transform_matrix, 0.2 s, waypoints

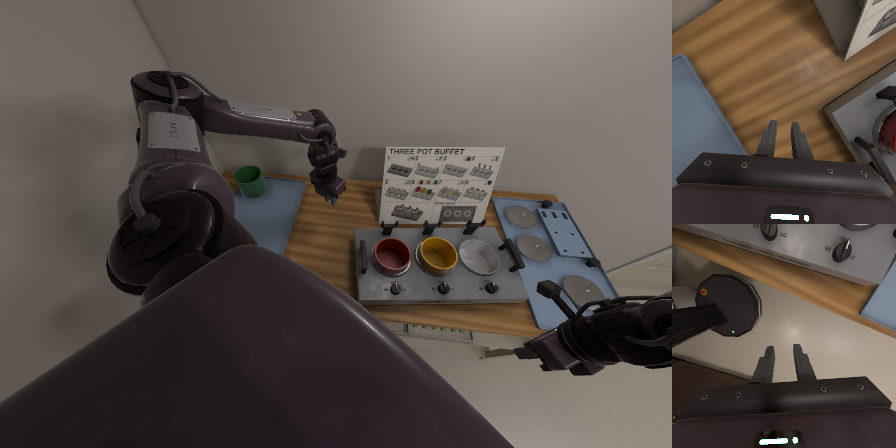R 437 -189 217, 0 0 -100, 92 -39 0, 26. L 446 441 166, 12 1 -99, 12 -99 1, 20. Base. Head 47 55. Camera 106 54 761, 39 41 -82, 73 -69 0
right matrix: 0.394 0.919 -0.001 0.437 0.919 -0.394 -0.004 -0.189 -0.005 0.001 -1.000 0.217; gripper: 0.026
left matrix: 0.985 0.122 0.120 0.446 0.122 -0.993 0.009 0.441 0.120 0.006 -0.993 0.166; gripper: 0.020
base: 0.000 0.000 0.000
head: 0.812 0.962

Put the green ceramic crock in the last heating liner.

right matrix: 0.394 0.919 0.000 0.437 0.919 -0.394 -0.003 -0.189 -0.003 0.001 -1.000 0.217
left matrix: 0.982 0.122 0.144 0.433 0.120 -0.993 0.021 0.501 0.145 -0.003 -0.989 0.165
